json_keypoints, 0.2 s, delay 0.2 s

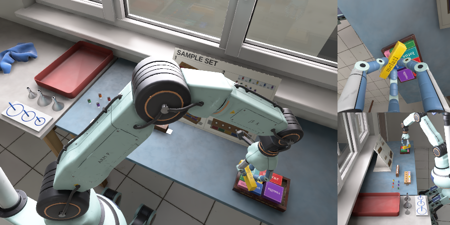R 288 -447 105, -4 1 -100, 55 -84 -3, 23, tips 0 -22 147, 14 9 147, -17 10 146. Base. Camera -130 -317 830, 57 24 -78, 41 -91 2
{"arm": {"points": [292.6, -449.0, 225.1, 276.3, -429.1, 105.8, 300.1, -465.5, 104.5], "thumb": [0.0, -22.5, 147.0], "index": [14.4, 9.1, 146.9], "middle": [-17.0, 9.9, 146.4]}, "base": [0.0, 0.0, 0.000]}

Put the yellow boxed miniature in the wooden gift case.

{"arm": {"points": [305.6, -545.7, 224.3, 298.7, -530.4, 104.6, 303.0, -558.9, 104.2], "thumb": [0.0, -19.1, 145.9], "index": [12.6, 6.8, 146.2], "middle": [-16.2, 8.4, 145.7]}}
